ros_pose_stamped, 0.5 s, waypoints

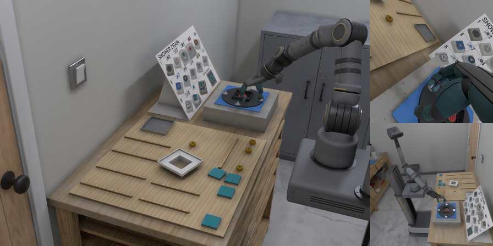R 404 -259 115, 0 0 -100, 99 17 0, 40, tips 13 14 104, 17 68 105, 3 65 105. Base. Camera 91 1360 947, 30 -81 -50, -94 -35 2
pose: {position: {x: 0.4037, y: -0.2593, z: 0.1155}, orientation: {x: 0.646, y: 0.763, z: -0.001, w: 0.002}}
gripper: {position: 0.0402}
thumb: {thumb_x: 0.0129, thumb_y: 0.0140, thumb_z: 0.1043}
index: {index_x: 0.0174, index_y: 0.0681, index_z: 0.1052}
middle: {middle_x: 0.0033, middle_y: 0.0654, middle_z: 0.1050}
base: {forward: 0.0000, left: 0.0000, turn_left: 0.000}

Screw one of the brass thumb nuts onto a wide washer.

pose: {position: {x: 0.3563, y: -0.1194, z: 0.0710}, orientation: {x: 0.413, y: 0.911, z: -0.001, w: -0.001}}
gripper: {position: 0.0285}
thumb: {thumb_x: 0.0129, thumb_y: 0.0192, thumb_z: 0.1038}
index: {index_x: 0.0174, index_y: 0.0611, index_z: 0.1048}
middle: {middle_x: 0.0033, middle_y: 0.0611, middle_z: 0.1048}
